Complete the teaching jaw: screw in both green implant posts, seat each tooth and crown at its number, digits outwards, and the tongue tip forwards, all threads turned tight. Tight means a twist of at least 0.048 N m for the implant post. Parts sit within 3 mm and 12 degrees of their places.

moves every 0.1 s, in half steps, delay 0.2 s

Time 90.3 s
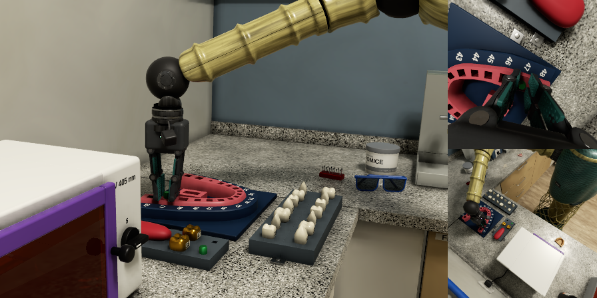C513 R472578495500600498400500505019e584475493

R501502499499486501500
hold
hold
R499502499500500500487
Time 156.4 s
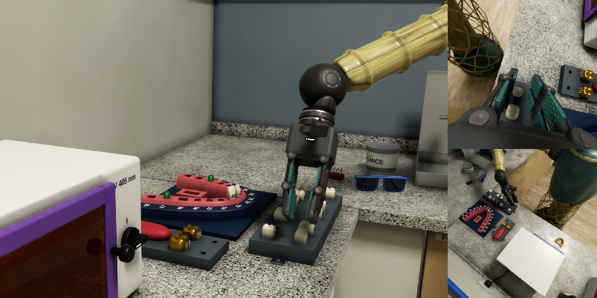C513 R534571448481586453408501538029e652477510

hold
R500498500
hold
hold
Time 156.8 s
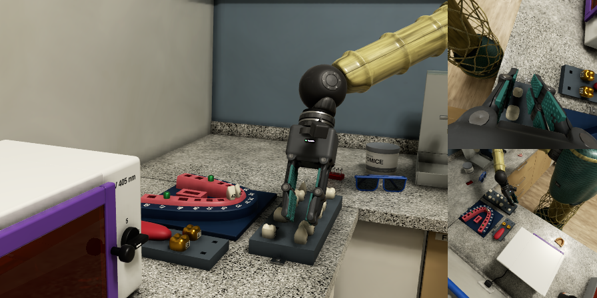C513 R534571448481586453408501538029e651477510

R500498500
hold
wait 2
R500510500500498500500
R501518499
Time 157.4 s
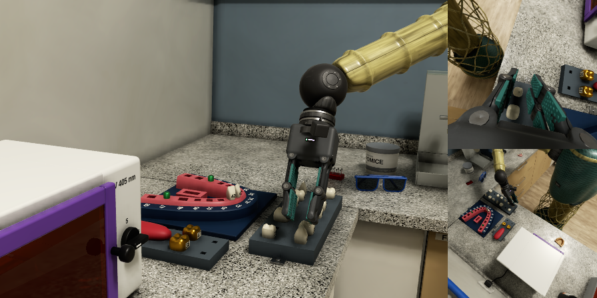C513 R534571448481586453408501538029e652477510

R501528499
R500532500
R500530500
R500522500
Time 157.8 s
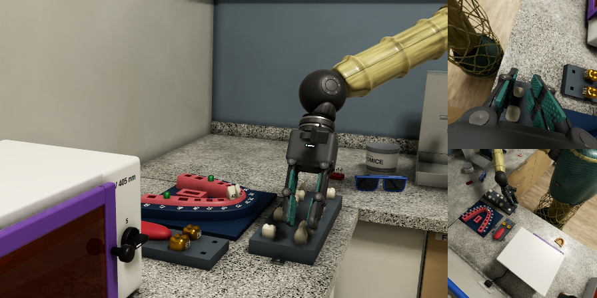C513 R535575448482586453407501537029e651478510

R499512499
hold
hold
hold
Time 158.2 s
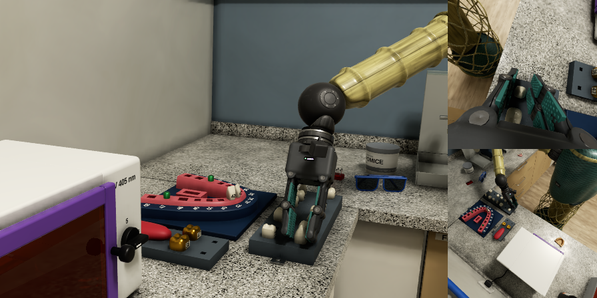C513 R535580448482586453407501537029e649480511

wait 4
R500500497499500501471
hold
hold
hold
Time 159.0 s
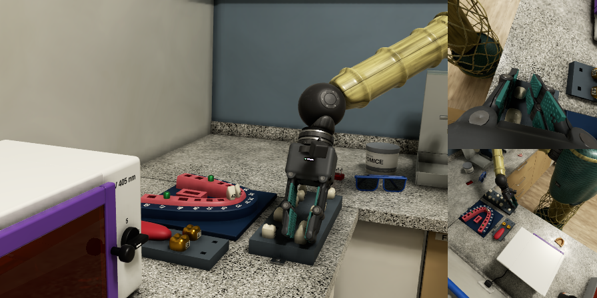C513 R535580448481586452407501537021e649480511

hold
R500500500
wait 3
R499494499
R500484500
R500470500e511492498
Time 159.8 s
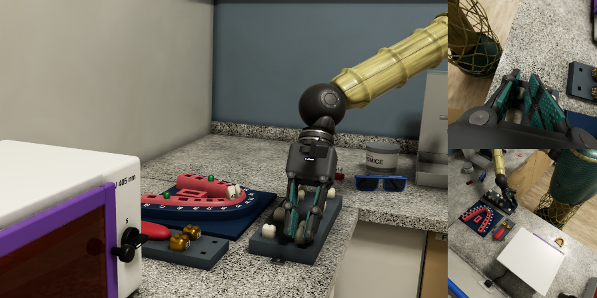C513 R535580448481586452407501537021e649480511

R500456500e516490497
R493438507503504500500e517476492
R480426520500512500500
R458438546500530500500
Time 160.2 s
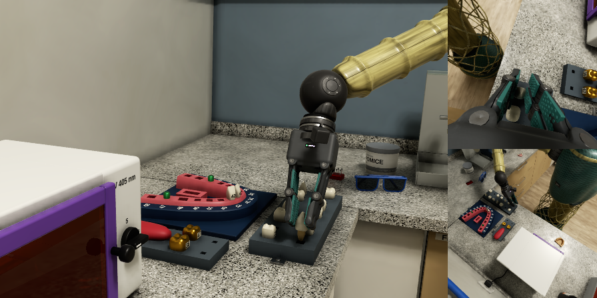C513 R535572449481586452407500538021e652479510

R437462573500546500500
R421482592500558500500e481472490
R415494600500562500500e469470490
R415500603501564499500e455460486
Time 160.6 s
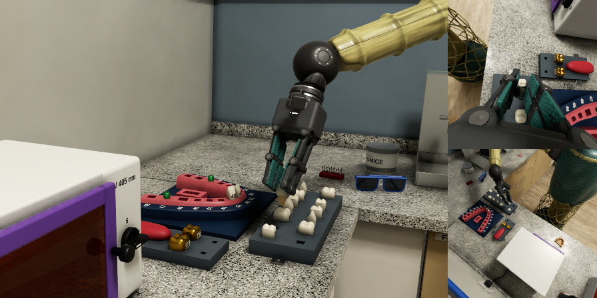C513 R524560461470586459420501560020e653472508

R415502600501566499500e444452480
R420510593503562500500
R430522581503552500500
R453534555501534501500
